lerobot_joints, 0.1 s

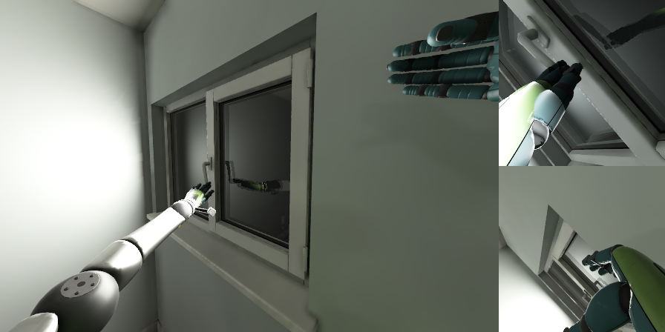R joints 42 118 22 125 90 -29 134, 309 -217 1630, 52 85 11, 79 -53 31, 96, tips 15 -12 123, 21 106 124, 4 106 125, -13 107 122, -28 104 102. L joints 98 2 -105 16 -112 9 -147, 934 128 1265, 76 -4 -65, -64 14 -76, 31, tips 56 -104 74, 33 -143 97, 30 -156 92, -17 -145 97, -39 -121 88. Camera 139 -13 1518, 99 -10 -8, -10 -99 0
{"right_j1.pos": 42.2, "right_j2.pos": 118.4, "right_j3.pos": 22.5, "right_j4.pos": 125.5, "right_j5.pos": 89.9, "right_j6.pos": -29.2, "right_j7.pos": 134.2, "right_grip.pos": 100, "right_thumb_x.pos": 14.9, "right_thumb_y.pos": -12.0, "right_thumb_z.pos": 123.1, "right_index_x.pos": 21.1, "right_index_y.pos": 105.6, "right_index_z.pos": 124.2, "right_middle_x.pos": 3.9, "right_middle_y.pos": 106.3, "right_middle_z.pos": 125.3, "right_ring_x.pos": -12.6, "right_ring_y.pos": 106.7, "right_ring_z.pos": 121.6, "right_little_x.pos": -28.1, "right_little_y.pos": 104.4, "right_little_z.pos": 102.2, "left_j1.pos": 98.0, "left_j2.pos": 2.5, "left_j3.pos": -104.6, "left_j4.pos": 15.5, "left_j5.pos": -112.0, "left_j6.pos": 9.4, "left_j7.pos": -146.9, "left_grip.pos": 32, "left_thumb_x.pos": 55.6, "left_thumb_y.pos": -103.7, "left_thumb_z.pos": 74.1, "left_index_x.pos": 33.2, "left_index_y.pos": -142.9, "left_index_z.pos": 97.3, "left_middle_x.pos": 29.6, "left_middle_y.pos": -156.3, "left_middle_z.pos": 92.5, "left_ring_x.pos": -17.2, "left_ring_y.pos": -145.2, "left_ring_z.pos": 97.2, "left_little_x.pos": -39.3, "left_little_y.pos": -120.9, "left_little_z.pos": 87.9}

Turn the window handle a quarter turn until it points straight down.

{"right_j1.pos": 42.2, "right_j2.pos": 118.5, "right_j3.pos": 22.5, "right_j4.pos": 125.5, "right_j5.pos": 89.9, "right_j6.pos": -29.2, "right_j7.pos": 134.3, "right_grip.pos": 100, "right_thumb_x.pos": 14.9, "right_thumb_y.pos": -12.0, "right_thumb_z.pos": 123.1, "right_index_x.pos": 21.1, "right_index_y.pos": 105.6, "right_index_z.pos": 124.3, "right_middle_x.pos": 3.9, "right_middle_y.pos": 106.3, "right_middle_z.pos": 125.3, "right_ring_x.pos": -12.6, "right_ring_y.pos": 106.7, "right_ring_z.pos": 121.6, "right_little_x.pos": -28.1, "right_little_y.pos": 104.3, "right_little_z.pos": 102.2, "left_j1.pos": 97.8, "left_j2.pos": 0.2, "left_j3.pos": -104.2, "left_j4.pos": 9.5, "left_j5.pos": -111.0, "left_j6.pos": 16.2, "left_j7.pos": -143.0, "left_grip.pos": 17, "left_thumb_x.pos": 55.8, "left_thumb_y.pos": -103.8, "left_thumb_z.pos": 74.1, "left_index_x.pos": 19.1, "left_index_y.pos": -146.6, "left_index_z.pos": 92.5, "left_middle_x.pos": -15.5, "left_middle_y.pos": -141.1, "left_middle_z.pos": 110.9, "left_ring_x.pos": -17.2, "left_ring_y.pos": -145.3, "left_ring_z.pos": 97.1, "left_little_x.pos": -39.5, "left_little_y.pos": -121.3, "left_little_z.pos": 87.0}
